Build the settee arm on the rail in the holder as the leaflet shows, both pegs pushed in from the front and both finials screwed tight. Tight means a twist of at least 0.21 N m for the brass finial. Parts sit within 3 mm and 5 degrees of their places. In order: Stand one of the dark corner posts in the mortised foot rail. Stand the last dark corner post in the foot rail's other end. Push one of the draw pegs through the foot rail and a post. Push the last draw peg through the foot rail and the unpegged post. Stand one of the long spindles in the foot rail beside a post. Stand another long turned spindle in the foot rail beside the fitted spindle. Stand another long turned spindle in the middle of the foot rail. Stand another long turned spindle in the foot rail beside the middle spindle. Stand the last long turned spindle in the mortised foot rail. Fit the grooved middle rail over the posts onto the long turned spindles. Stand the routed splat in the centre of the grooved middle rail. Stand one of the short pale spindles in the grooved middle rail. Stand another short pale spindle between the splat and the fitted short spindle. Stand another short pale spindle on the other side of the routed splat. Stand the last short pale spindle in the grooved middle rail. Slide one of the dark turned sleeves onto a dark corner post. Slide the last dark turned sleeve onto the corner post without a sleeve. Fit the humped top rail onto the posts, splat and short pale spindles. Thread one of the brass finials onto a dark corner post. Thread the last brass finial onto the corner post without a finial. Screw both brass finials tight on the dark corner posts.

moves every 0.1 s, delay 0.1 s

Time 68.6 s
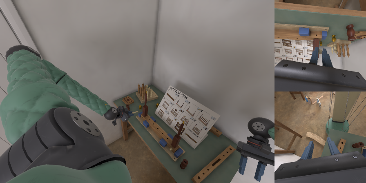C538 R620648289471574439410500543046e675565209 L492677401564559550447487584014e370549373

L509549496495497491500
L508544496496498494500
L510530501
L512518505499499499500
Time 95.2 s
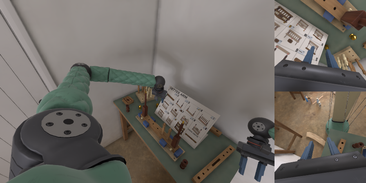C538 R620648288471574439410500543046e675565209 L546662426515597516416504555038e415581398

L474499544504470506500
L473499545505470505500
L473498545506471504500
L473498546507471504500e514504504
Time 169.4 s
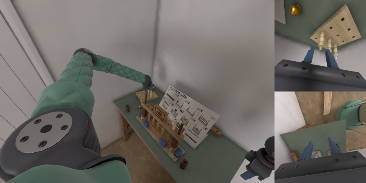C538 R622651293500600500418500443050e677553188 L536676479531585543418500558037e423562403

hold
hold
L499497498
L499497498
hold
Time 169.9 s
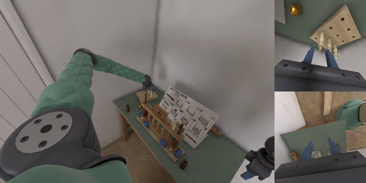C538 R622651293500600500418500443050e677553188 L535676479531585543418500558037e423561403

hold
L501504501
L503511505
L505517508
L507518510
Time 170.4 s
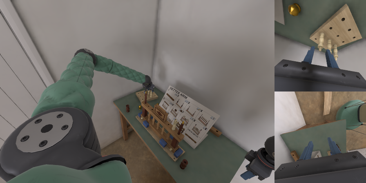C538 R622651293500600500418500443050e678553188 L536678481531585543418500558037e425563404

L507516508
L504509505501501500462
L502503500
hold
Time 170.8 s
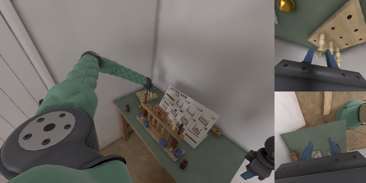C538 R621651293500600500418500443050e677552188 L538686484531585543419500558029e431566405

hold
L499497499
L500493499
L500488498
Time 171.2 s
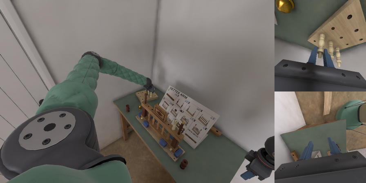C538 R621651293500600500418500443050e677553188 L538686485531585543419500559020e432566405

L500481497e505495502
L500476495e502491501
L505470484500501500500
L508468470499503501500
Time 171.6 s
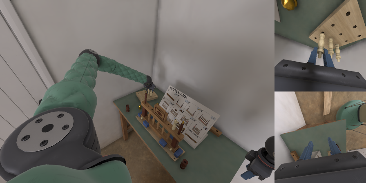C538 R621650293500600500418500443050e677552187 L538679484531584544419500559020e429563405

L511468459499507502500
L514468453498511503500e494488499
L516469449497515504500e496488499
L516470450497518504500e498489500
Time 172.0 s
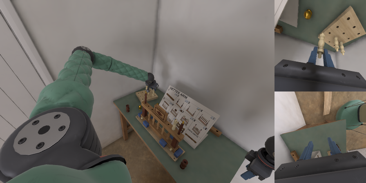C538 R622650293500600500418500443050e677552188 L543666469533586540425498566020e422557403

Re500500505 L515470449497519504500e499489500
L514470450497519503500e499490499
L515470449497520503500e500493500
L515469449498520503500e504492501
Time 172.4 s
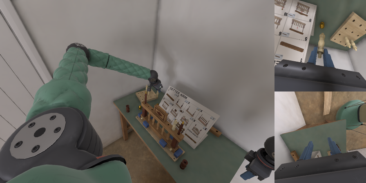C538 R621651293500600500418500443050e677553188 L550653446537589526447498585020e416552401

L515469449498520502500e504490501
L515470449498520501500e507492502
L515469449498519500500e507494502
L515468450498519500500e510492503
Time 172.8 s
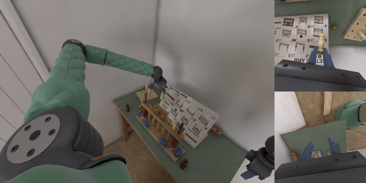C538 R621650293500600500418500443050e677552188 L555642428540591514471498596020e415549401

L515470449498520499500e509494503
L515469449498520499500e512493504
L514469449499520498500e514492504
L512472448499520497500
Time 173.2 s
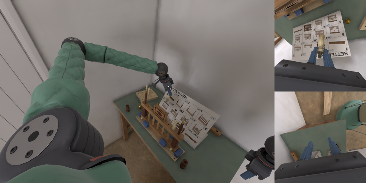C538 R622651293500600500418500443050e677553188 L562629405543590499501501600020e416546401

L506479444498522496500
L498488444498522496500
L488502446499521495500
L480514449499519495500e492510497
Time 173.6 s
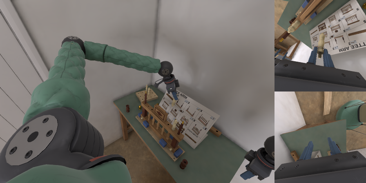C538 R621651293500600500418500443050e677553189 L564622385545588485529501596020e415546401

L475520453499515496500e490510496
L476521460499510497500e490509497
L483521472499506498500
L489521482
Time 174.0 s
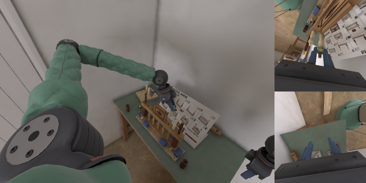C538 R622651294500600500418500443050e677553189 L554631365546585474550500587020e408552398

L496516492500501500500
L499509497
L500503499
hold
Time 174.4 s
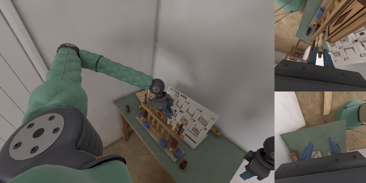C538 R622652294500600500418500443050e677554189 L552638362546585473551500586020e408554398

hold
hold
hold
hold
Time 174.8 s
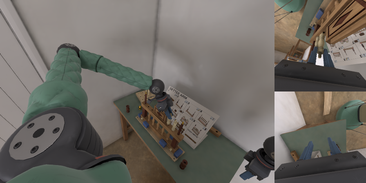C538 R622652294500600500418500443050e677553189 L552638362546585473551500586020e408554398

L501499499
L501500499
hold
hold
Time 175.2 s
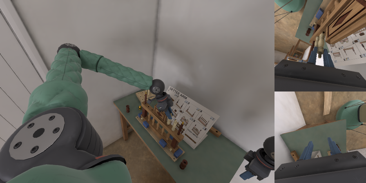C538 R622652294500600500418500443050e677553189 L552638362546585473551500586020e408554398

hold
L502501499501500500500e509507503
L504505500e510506505
L503508500501500500500
L502508500
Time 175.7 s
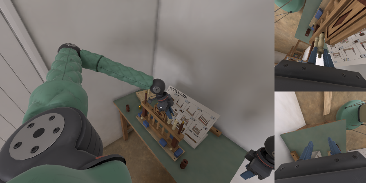C538 R622651294500600500418500443050e678553189 L553638363545585474551499586020e409554399

L500511498
L500510498
hold
L500501498
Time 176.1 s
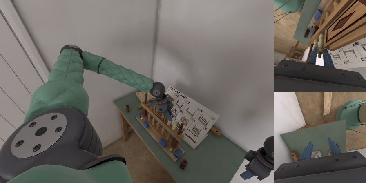C538 R622651294500600500418500443050e677553189 L553643363546585474551499586021e411556399

hold
hold
L500501499500500500510
L500501499500500500509
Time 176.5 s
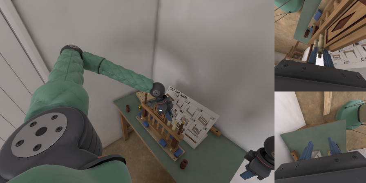C538 R622651294500600500418500443050e678553189 L553644363546585474551499586020e411556400

hold
hold
L498494498
L495489500
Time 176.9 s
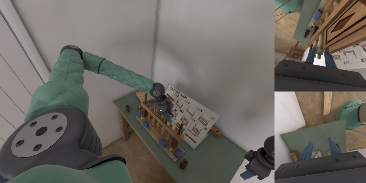C538 R622651294500600500418500443050e677553189 L553644363546585474551499586029e411556399

L492483503
L488477507
L486476516500499500500
L486479530501498501500
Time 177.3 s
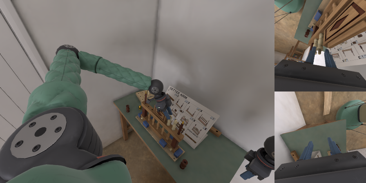C538 R621651294500600500418500443050e677553189 L550638365546585474551499586029e405555397

L489485543501495501500
L491490551500492502500
L492492555500489503508
L492493556501486503500
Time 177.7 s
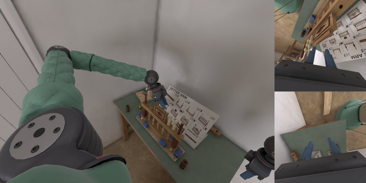C538 R622651294500600500418500443050e678553189 L546632382546586478545499589029e397555393

L491493556501485502500
L491492555501485502500
L491494555501485502500
L491497555501484501500
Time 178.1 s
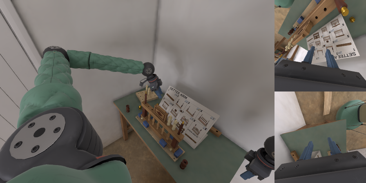C538 R622651293500600500418500443050e678553188 L542629409547588489523500597037e394555391

L491502555501484501500
L491508554502484501500
L492516552502484501500
L492523550501484500500
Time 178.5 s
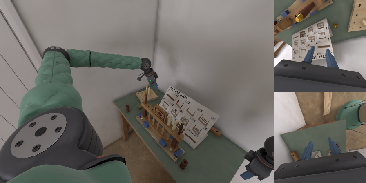C538 R622651293500600500418500443050e678553188 L538632433547588501500499600037e395556392

L493527548501484499500
L493530546501484499500
L492531545502484499500
L493531545502485498500
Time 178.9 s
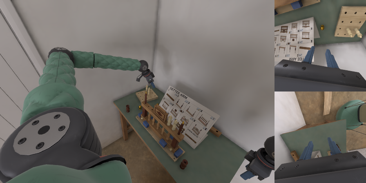C538 R622651293500600500418500443050e678553188 L535642452546588510480499598037e399558394

L493531545502485498500
L493531545501485498500
L493531544501485497500e537495517
L492531545502486497500e541495517
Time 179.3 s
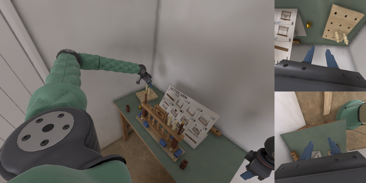C538 R622651293500600500418500443050e678553188 L532656471545587521459499591037e406561397

L492528547502488498500e542502516
L492529542501492499500e539514513
L495526527501495499500e532518510
L497520513e526514508
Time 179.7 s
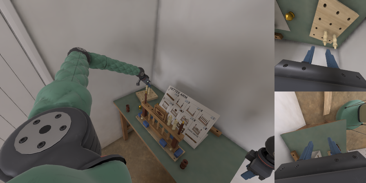C538 R622651293500600500418500443050e677552188 L529670492544585529445500583037e420562402

L499511502e518509505
Le512508503
L500499497
hold
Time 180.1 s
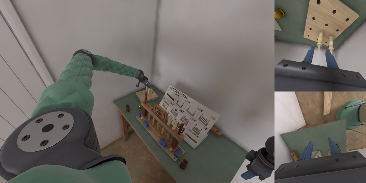C538 R622650293500600500418500443050e677552187 L529675494544585530443500582037e422563403

hold
L503505499
L507512499500501500500
L510517502
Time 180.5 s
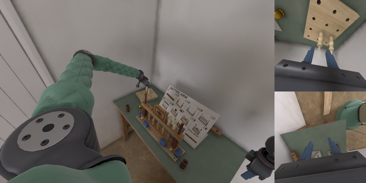C538 R622650293500600500418500443050e678552188 L529677494544585530444500583037e425565403

L510519504
L509515504
L506509502
L503503500
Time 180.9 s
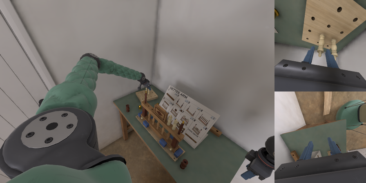C538 R622650293500600500418500443050e677552187 L533684496544585530444500583037e430569404

hold
hold
L500497498501500500462
hold
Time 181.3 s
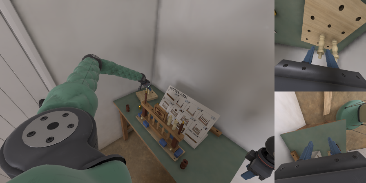C538 R621650293500600500418500443050e677552187 L534685496544585530444500583037e431570405

L500498498500500500500
hold
L500497498
L500493498e510502502
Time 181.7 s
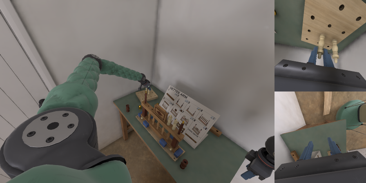C538 R621650293500600500418500443050e677552188 L534685496544584530444500583020e431570405

L500487498e508498502
L500480498e504496501
L499475495e499494500
L499470484500502500500e492489499
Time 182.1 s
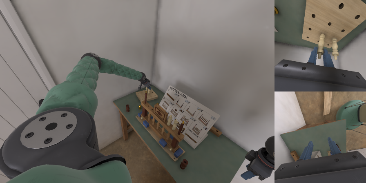C538 R621650293500600500418500443050e677552187 L534682496544584530444500583020e430568404

L499469470500504501500
L498469459499508502500
L499470452499513503500
L499471449499516503500
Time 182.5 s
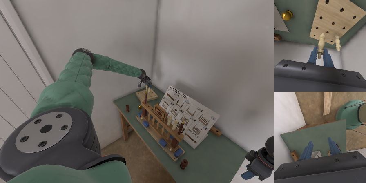C538 R621650293500600500418500443050e677552187 L533670486545585528449499586020e420561402

L499472449498517503500
L499472448498518503500e482494493
L499471448498519502500e484492494
L499471449499519502500
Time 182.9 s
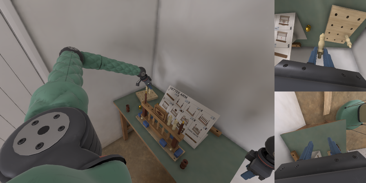C538 R622651293500600500418500443050e678553188 L533659466546587516471498596020e408558398

L499471449499519501500
L499471448499519501500
L498471448498519500500
L499471449498518499500
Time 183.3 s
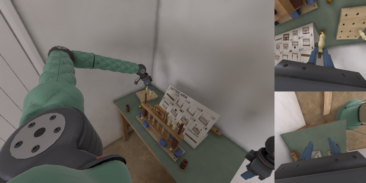C538 R622650293500600500418500443050e678553188 L532646442547588501501499600020e395556392

L499471450498518499500
L499471450499519499500
L499471448499519498500
L499472449498518497500
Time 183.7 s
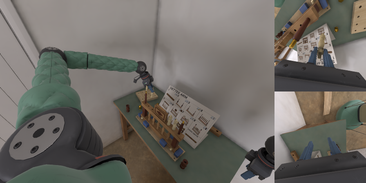C538 R622650293500600500418500443050e678553188 L532636424547588489523500597020e390556389

L498474448498518497500
L498489452499515497500
L498506457499512498500
L500516471499507499500
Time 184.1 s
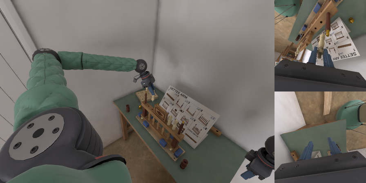C538 R622650293500600500418500443050e678553188 L531628404546586477546500589020e385556385

L500518485
L500514494
L500509497
L500503498
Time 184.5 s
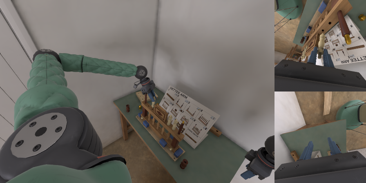C538 R622651294500600500418500443050e678553188 L531635397545585473551500586020e385557386

hold
hold
hold
hold
L498502499
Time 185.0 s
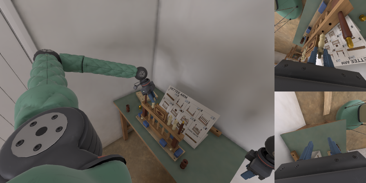C538 R622650294500600500418500443050e678553188 L531636396545585473551500586020e386557386

L496506499499500500500
L497509499
L499510498
L500510498e510498507
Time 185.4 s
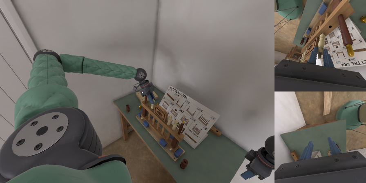C538 R622650294500600500418500443050e678553188 L530640397545585472551501586020e385558386

L500509498e510498508
L500505498
hold
hold
